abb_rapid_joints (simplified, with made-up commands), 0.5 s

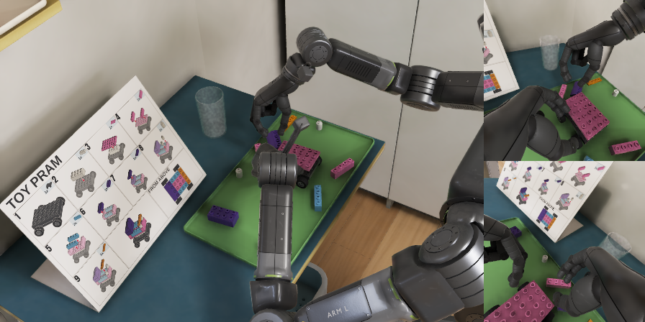R joints 58 22 -36 90 58 -84 19, 551 -63 97, -19 24 -95, 87 50 -4, 22, tips 15 28 124, 24 65 125, 7 65 125, -10 40 66, -21 39 59. L joints 50 33 -47 114 54 -69 65, 463 8 89, -17 -60 -78, -98 17 8, 44, tips 15 -18 124, 24 -76 125, 7 -77 125, -10 -40 66, -21 -39 60. Torso joints 264. Base. Camera -26 767 1034, 44 -54 -71, -82 -57 -8
T_ROB_R: MoveAbsJ [58.3,21.7,-36.4,89.7,58.3,-84.1,18.5], v10, fine, tool0;
T_ROB_R: g_MoveTo 21.6;
T_ROB_R: Set_thumb [15.3,28.5,124.3];
T_ROB_R: Set_index [23.7,65.2,125.2];
T_ROB_R: Set_middle [6.6,64.9,125.4];
T_ROB_R: Set_ring [-9.9,40.2,65.8];
T_ROB_R: Set_little [-21.4,39.3,59.5];
T_ROB_L: MoveAbsJ [50.4,32.6,-47.2,114.4,53.8,-68.9,65.3], v10, fine, tool0;
T_ROB_L: g_MoveTo 43.7;
T_ROB_L: Set_thumb [15.0,-17.7,124.4];
T_ROB_L: Set_index [23.8,-76.1,125.4];
T_ROB_L: Set_middle [6.7,-76.6,125.4];
T_ROB_L: Set_ring [-9.9,-40.3,66.2];
T_ROB_L: Set_little [-20.9,-39.4,59.9];
Set_torso [263.7];
Set_base [0.0,0.0,0.0];

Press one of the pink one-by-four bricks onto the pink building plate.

T_ROB_R: MoveAbsJ [60.9,18.2,-43.8,82.2,54.8,-77.8,-0.9], v100, fine, tool0;
T_ROB_R: Set_thumb [15.2,28.5,124.3];
T_ROB_R: Set_index [23.7,65.4,125.2];
T_ROB_R: Set_middle [6.6,65.1,125.5];
T_ROB_R: Set_ring [-10.0,40.3,65.5];
T_ROB_R: Set_little [-20.9,39.3,59.3];
T_ROB_L: MoveAbsJ [38.3,32.3,-44.5,122.1,33.0,-66.6,88.5], v100, fine, tool0;
T_ROB_L: g_MoveTo 43.9;
T_ROB_L: Set_thumb [15.2,-17.5,124.4];
T_ROB_L: Set_index [23.8,-76.2,125.0];
T_ROB_L: Set_middle [6.8,-76.8,125.5];
T_ROB_L: Set_ring [-10.2,-40.3,66.2];
T_ROB_L: Set_little [-20.6,-39.4,60.1];
Set_base [0.0,-0.1,0.0];
